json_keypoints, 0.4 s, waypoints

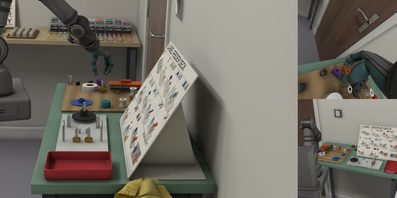R 466 65 62, 0 0 -100, 95 31 0, 31, tips 12 17 105, 20 61 106, 6 61 105. Base. Camera -42 -1750 541, 35 89 -29, 93 -35 5
{"arm": {"points": [466.4, 64.6, 182.0, 442.2, 57.2, 62.0, 490.7, 72.8, 62.0], "thumb": [12.4, 17.4, 104.5], "index": [20.3, 60.9, 105.5], "middle": [5.8, 60.8, 105.2]}, "base": [0.0, 0.0, 0.000]}

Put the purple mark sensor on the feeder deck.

{"arm": {"points": [467.0, 64.9, 177.0, 444.0, 57.8, 57.0, 490.6, 72.8, 57.1], "thumb": [12.5, 20.3, 104.5], "index": [20.3, 58.0, 105.5], "middle": [5.8, 58.4, 105.1]}, "base": [0.0, 0.1, 0.000]}
